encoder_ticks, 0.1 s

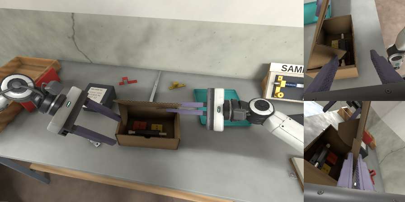R joints 36 47 -53 97 131 -42 -120, 474 -31 956, 15 97 -21, 79 1 61, 7. L joints 57 71 -72 115 -60 52 -66, 383 143 941, 1 -77 -64, -100 -1 -1, 75. Torso joints 386. Base. Head 4 48. Camera 148 6 1353, 66 5 -75, 8 -100 0
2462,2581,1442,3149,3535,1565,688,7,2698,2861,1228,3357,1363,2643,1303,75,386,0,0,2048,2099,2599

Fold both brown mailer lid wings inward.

2434,2576,1461,3155,3532,1573,633,0,2690,2869,1229,3357,1368,2641,1290,70,386,0,0,2048,2099,2599
